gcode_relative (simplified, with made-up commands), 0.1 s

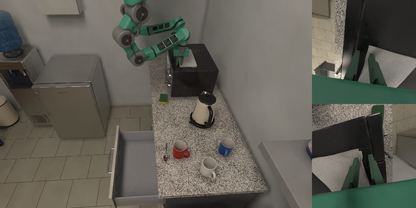R 299 -89 1172, -5 0 -100, -100 -1 5, 24. L 299 128 1172, -4 0 -100, 100 0 -4, 24. Base. Camera 29 -1355 1953, 5 73 -69, 100 -6 1

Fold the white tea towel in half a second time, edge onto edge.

T1 G91 G1 X3.2 Y-1.9 Z12.4
T2 G91 G1 X2.4 Y-0.2 Z11.2
